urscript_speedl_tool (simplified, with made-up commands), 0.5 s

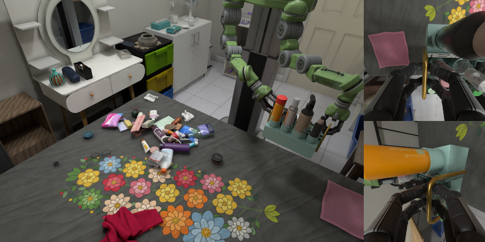R 527 713 1027, 65 54 -53, -42 84 34, 0, tips 19 5 140, 18 10 147, -18 7 146, -18 -2 144. L 724 720 868, -1 100 1, -77 -1 64, 0, tips 19 6 145, 18 -2 144, -18 -4 145, -18 4 144. Base. Camera 1163, 2 62 79, 100 -3 0

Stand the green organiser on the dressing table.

right: speedl(in_tool([0.002, 0.001, -0.002, 0.00, 0.00, 0.00]), a=5)
right: rq_move(255)
right: set_thumb([0.000, 0.000, 0.000])
right: set_index([0.000, 0.000, 0.000])
right: set_middle([0.000, 0.000, 0.000])
right: set_ring([0.000, 0.000, 0.000])
left: speedl(in_tool([0.002, 0.003, -0.001, 0.00, 0.00, 0.00]), a=5)
left: rq_move(255)
left: set_thumb([0.000, 0.000, 0.000])
left: set_index([0.000, 0.000, 0.000])
left: set_middle([0.000, 0.000, 0.000])
left: set_ring([0.000, 0.000, 0.000])
set_base([0.021, -0.106, -0.437])
